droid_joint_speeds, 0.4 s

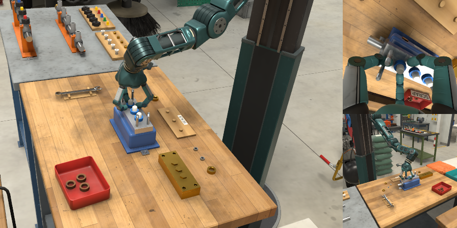R joints 18 42 45 -39 -97 -78, 533 -217 83, 0 0 -100, 52 85 0, 34, tips 0 -26 136, 22 13 136, -22 13 136. Torso joints 837. Base. Camera 1417 469 807, -72 -43 -55, -56 82 9

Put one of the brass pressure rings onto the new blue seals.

[0.00, -0.05, 0.27, -0.02, -0.17, -0.14, 0.75, 0.000, 0.000, 0.002, 0.000, 0.000, 0.000, 0.000, 0.000, 0.000, 0.000, 0.000, 0.000, 0.000]
